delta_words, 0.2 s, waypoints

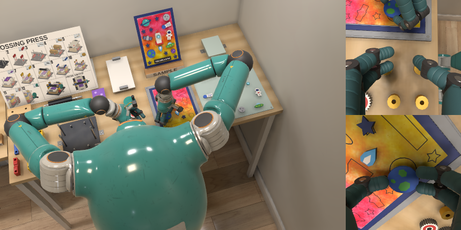R -86 1362 833, -1 100 0, -48 0 -87, 33, tips 0 -27 129, 12 23 130, -12 23 130. L -190 1307 779, 56 81 16, 27 0 -96, 26, tips 0 22 145, 12 -21 146, -12 -22 146. Base. Camera 1381, -4 85 53, 100 4 0

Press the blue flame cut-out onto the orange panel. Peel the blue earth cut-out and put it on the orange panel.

R right 3 down 9 near 2 tipaway 0 close 14t500503499i500497499m500497500 L right 0 tipleft 1 open 1t500500500i500499500m500499501 B501500500
